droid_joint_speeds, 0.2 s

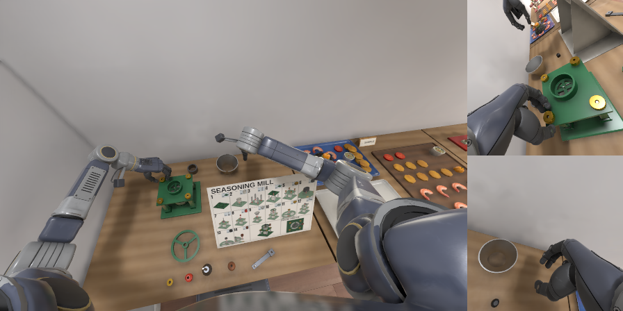R joints 36 57 -83 100 22 -93 76, 523 -138 223, 0 0 -100, 93 -36 0, 32, tips 15 23 124, 24 70 125, 6 70 126, -10 40 66, -21 39 59. L joints 55 51 -71 67 83 -78 -74, 510 253 141, 0 0 -100, -24 97 0, 31, tips 15 -24 125, 24 -70 126, 6 -69 125, -10 -40 63, -22 -40 57. Torso joints 768. Base. Camera 108 -11 762, 61 -10 -79, -17 -99 0

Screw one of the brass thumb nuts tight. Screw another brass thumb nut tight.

[-0.01, 0.01, 0.01, 0.00, 0.01, -0.01, 0.00, 0.67, 0.000, 0.000, 0.000, 0.000, 0.000, 0.000, 0.000, 0.000, 0.000, 0.000, 0.000, 0.000, 0.000, 0.000, 0.000, 0.64, -0.52, -0.21, 0.98, -1.10, 0.74, 2.02, 0.67, 0.000, 0.000, 0.000, 0.000, 0.000, 0.000, 0.000, 0.000, 0.000, 0.000, -0.001, 0.007, 0.000, 0.001, 0.006, -0.003, 0.000, 0.000, 0.00]
